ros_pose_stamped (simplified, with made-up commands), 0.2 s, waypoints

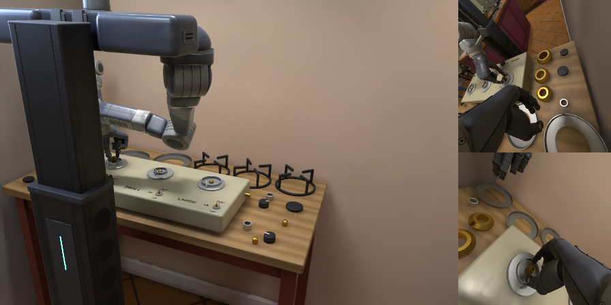R 307 219 110, -1 0 -100, 100 3 -1, 14, tips 15 27 124, 15 67 125, 7 44 67, -10 41 60, -22 40 54. L 473 453 158, 15 8 -99, 85 49 17, 21, tips 15 -29 124, 23 -65 125, 6 -65 126, -10 -40 66, -21 -39 60. Base. Camera -707 -613 637, 87 32 -37, 36 -93 3
right_pose: {position: {x: 0.3068, y: 0.2187, z: 0.1096}, orientation: {x: -0.697, y: -0.717, z: 0.005, w: 0.003}}
right_gripper: {position: 0.0139}
right_thumb: {thumb_x: 0.0151, thumb_y: 0.0266, thumb_z: 0.1244}
right_index: {index_x: 0.0151, index_y: 0.0674, index_z: 0.1252}
right_middle: {middle_x: 0.0068, middle_y: 0.0437, middle_z: 0.0669}
right_ring: {ring_x: -0.0101, ring_y: 0.0411, ring_z: 0.0604}
right_little: {little_x: -0.0219, little_y: 0.0400, little_z: 0.0540}
left_pose: {position: {x: 0.4730, y: 0.4535, z: 0.1579}, orientation: {x: 0.498, y: 0.863, z: 0.073, w: 0.046}}
left_gripper: {position: 0.0208}
left_thumb: {thumb_x: 0.0150, thumb_y: -0.0292, thumb_z: 0.1244}
left_index: {index_x: 0.0234, index_y: -0.0648, index_z: 0.1251}
left_middle: {middle_x: 0.0063, middle_y: -0.0650, middle_z: 0.1255}
left_ring: {ring_x: -0.0101, ring_y: -0.0399, ring_z: 0.0663}
left_little: {little_x: -0.0213, little_y: -0.0393, little_z: 0.0599}
base: {forward: 0.0000, left: 0.0000, turn_left: 0.000}

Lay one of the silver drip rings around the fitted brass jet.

right_pose: {position: {x: 0.3068, y: 0.2186, z: 0.1100}, orientation: {x: -0.529, y: -0.849, z: 0.005, w: 0.002}}
right_gripper: {position: 0.0138}
right_thumb: {thumb_x: 0.0154, thumb_y: 0.0266, thumb_z: 0.1244}
right_index: {index_x: 0.0148, index_y: 0.0678, index_z: 0.1252}
right_middle: {middle_x: 0.0058, middle_y: 0.0435, middle_z: 0.0724}
right_ring: {ring_x: -0.0100, ring_y: 0.0399, ring_z: 0.0654}
right_little: {little_x: -0.0208, little_y: 0.0388, little_z: 0.0593}
left_pose: {position: {x: 0.4731, y: 0.4540, z: 0.1576}, orientation: {x: 0.498, y: 0.863, z: 0.073, w: 0.046}}
left_gripper: {position: 0.0210}
left_thumb: {thumb_x: 0.0154, thumb_y: -0.0292, thumb_z: 0.1244}
left_index: {index_x: 0.0234, index_y: -0.0651, index_z: 0.1259}
left_middle: {middle_x: 0.0063, middle_y: -0.0652, middle_z: 0.1256}
left_ring: {ring_x: -0.0102, ring_y: -0.0399, ring_z: 0.0664}
left_little: {little_x: -0.0210, little_y: -0.0394, little_z: 0.0599}
base: {forward: 0.0001, left: 0.0000, turn_left: 0.000}
